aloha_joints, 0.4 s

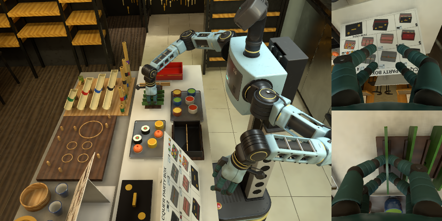R joints 63 55 -82 91 -106 76 -44, 484 -288 838, 0 0 -100, -14 -99 0, 0, tips 18 -7 130, 19 7 131, -19 8 130, -19 -6 131. L joints 91 124 -69 122 -72 90 71, 299 480 1120, 32 -12 -94, 35 94 0, 34, tips 19 25 131, 19 -25 131, -19 -25 131, -19 25 131. Torso joints 730. Base. Camera 490 948 1898, -5 -73 -68, -99 11 -5
[1.589, 2.164, -1.208, 2.132, -1.252, 1.562, 1.237, 0.30, 0.019, 0.025, 0.131, 0.019, -0.025, 0.131, -0.019, -0.025, 0.131, -0.019, 0.025, 0.131, 1.101, 0.957, -1.435, 1.591, -1.851, 1.331, -0.777, 0.00, 0.018, -0.007, 0.130, 0.019, 0.007, 0.131, -0.019, 0.008, 0.130, -0.019, -0.006, 0.131, 0.730, 0.000, 0.000, 0.000]

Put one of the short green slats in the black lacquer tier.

[1.589, 2.163, -1.209, 2.131, -1.252, 1.562, 1.236, 0.30, 0.019, 0.025, 0.131, 0.019, -0.025, 0.131, -0.019, -0.025, 0.131, -0.019, 0.025, 0.131, 1.146, 0.920, -1.417, 1.817, -1.867, 1.454, -0.532, 0.00, 0.018, 0.009, 0.122, 0.019, -0.019, 0.116, -0.019, -0.015, 0.117, -0.019, 0.019, 0.115, 0.730, 0.000, 0.000, 0.000]
